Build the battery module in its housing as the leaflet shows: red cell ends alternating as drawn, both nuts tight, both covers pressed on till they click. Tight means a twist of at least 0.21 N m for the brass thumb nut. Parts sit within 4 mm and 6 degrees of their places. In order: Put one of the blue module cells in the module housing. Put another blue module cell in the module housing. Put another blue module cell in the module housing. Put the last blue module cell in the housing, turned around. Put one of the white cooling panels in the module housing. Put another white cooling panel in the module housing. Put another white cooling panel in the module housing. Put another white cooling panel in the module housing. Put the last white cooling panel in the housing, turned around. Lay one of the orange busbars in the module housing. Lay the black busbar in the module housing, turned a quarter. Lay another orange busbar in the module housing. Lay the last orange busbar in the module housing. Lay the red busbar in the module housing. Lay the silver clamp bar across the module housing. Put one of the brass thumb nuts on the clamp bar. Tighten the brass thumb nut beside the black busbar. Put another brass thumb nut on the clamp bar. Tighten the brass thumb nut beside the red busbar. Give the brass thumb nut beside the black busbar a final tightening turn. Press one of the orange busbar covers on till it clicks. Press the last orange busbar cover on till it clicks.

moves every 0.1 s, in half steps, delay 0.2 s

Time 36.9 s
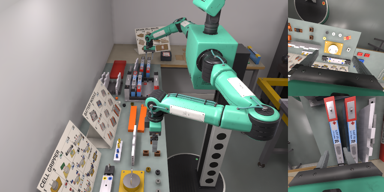C533 R516723771500600499400500507047e583626721 L513675436500600500498500400110e598614398

hold
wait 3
R500498500
hold
R501498498
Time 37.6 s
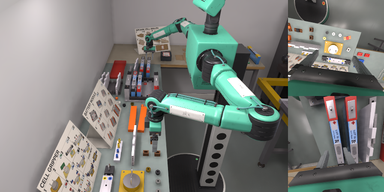C533 R517724771500600500400500507047e583626721 L513675435500600500498500400110e598614398

hold
hold
R496516499
R490534499
R492540499
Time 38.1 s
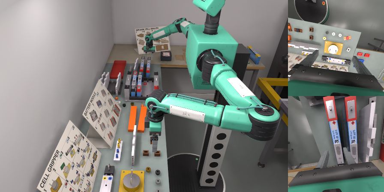C533 R516724771500600500400500507047e582626721 L513675435500600500498500400110e598614398

R498536499e477516494
R503532499e480514496
R503530499502500501500
R505532497
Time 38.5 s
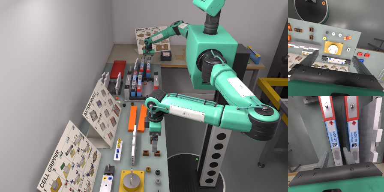C533 R514733771500600500400500508047e577631720 L513675436500600500498500400110e598614398

R501530498
R502522501
R501516498
R503506499
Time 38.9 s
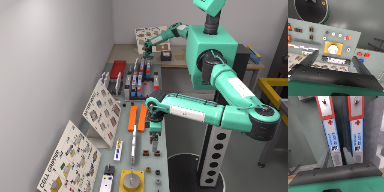C533 R515740770500600500400500508047e574636719 L513675435500600500498500400110e598615398

hold
hold
R503498499500500500460
R503498499500500500460
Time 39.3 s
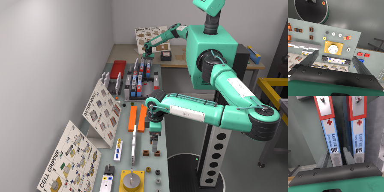C533 R515741770500600500400500508047e574636718 L513675435500600500498500400110e598615398

R501498498500500500460
R501498498500500500490
R501498498500500500490
R501498498500500500490
hold
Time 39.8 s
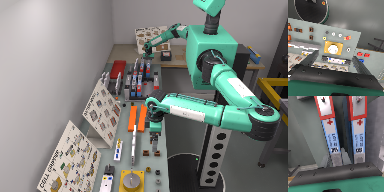C533 R515741770499600500400499508032e574636718 L513675435500600500498500400110e598615398

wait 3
R500468500
R500434500
R501394503
R505358497
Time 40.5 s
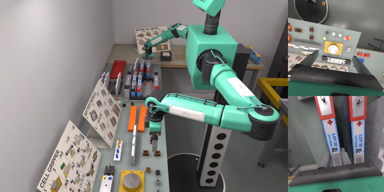C533 R514738770500600499400501507032e576634719 L513674436500600500498500400110e598615398

R504350489
R503358478
R501382458
R499398439
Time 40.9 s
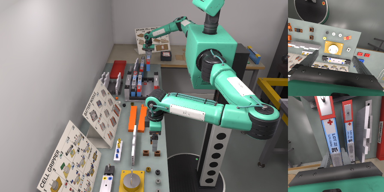C533 R515712768500600500400500507032e587620722 L514674435500600500498500400110e599615398

R500426416
R502452398
R503470387
R503478383
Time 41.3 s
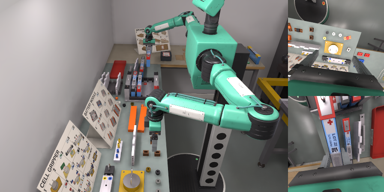C533 R515700752500600501400500508032e597611722 L513674436500600500498500400110e598615398

R503482383
R502482385499498502500
R503482383
R503482383497496501500
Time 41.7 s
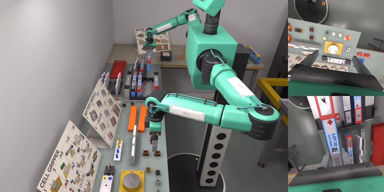C533 R516699732500600501400500508032e600607721 L513674436500600500498500400110e598615398

R501480380
R501482380
R502484385
R502488385
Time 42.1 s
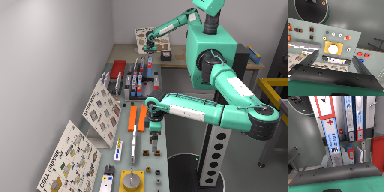C533 R516699708500600501400500506032e601606721 L513674436500600500498500400110e598615398

R502498391
R503512402
R504530436
R504546474500498500500
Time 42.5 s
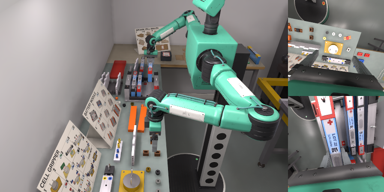C533 R517702682500600501400500506032e593613722 L513675436500600500498500400110e598615398

R506554496500498500500
R505554497
R504550499
R503546497
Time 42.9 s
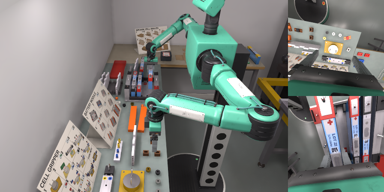C533 R517716679500600501400500505032e588619722 L513674436500600500498500400110e598615398

R503532497
R506518496
R503500497
hold
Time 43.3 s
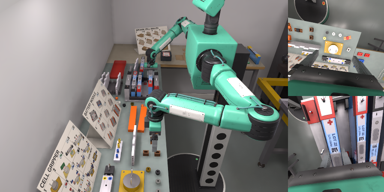C533 R517726679500600500400500505032e585624722 L513675436500600500498500400110e598615398

R503484499
hold
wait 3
R503484497
hold
